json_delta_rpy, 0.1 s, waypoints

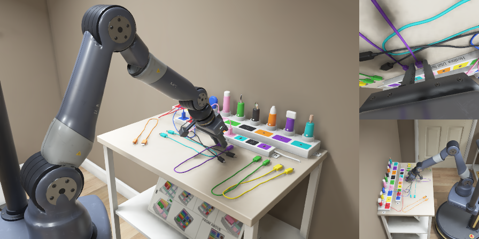R 580 204 16, 53 18 -83, -32 95 0, 23. Base. Camera 151 -653 481, 29 88 -37, 95 -31 0

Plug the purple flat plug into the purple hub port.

{"arm": {"position": {"x": -0.1, "y": -0.1, "z": 0.2}, "grip": 0.00}, "base": {"forward": 0.4, "left": -0.6, "turn_left": 0.0}}
